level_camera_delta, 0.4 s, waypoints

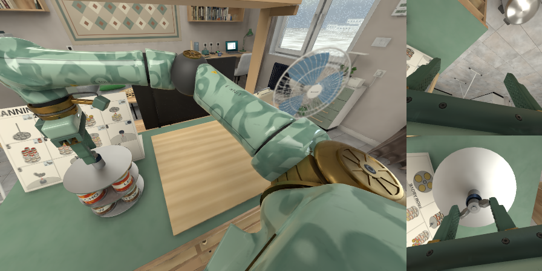R -307 271 263, 0 100 0, 51 0 -86, 52. L -459 179 -125, -33 90 27, -61 1 -79, 110. Base. Head -52 39. Camera 488, 0 63 78, 100 0 0

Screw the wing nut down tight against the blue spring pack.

R500500500500500500510 L500500500 B500500500
